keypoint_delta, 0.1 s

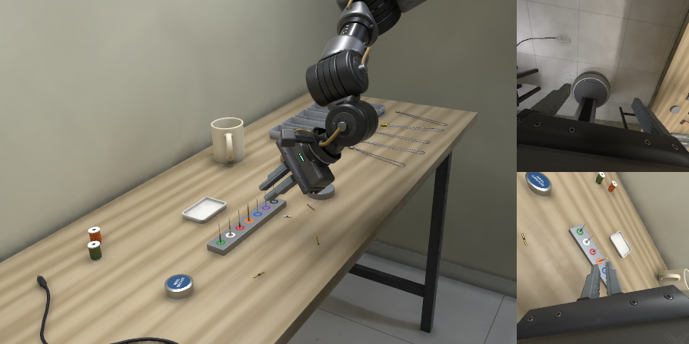R -4 470 906, -69 69 22, -40 -62 68, 12. L 419 195 572, 0 100 0, -78 0 63, 110. Camera 562, -2 43 90, 100 5 0

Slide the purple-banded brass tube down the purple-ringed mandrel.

R515486527539522519521522501 L500500500
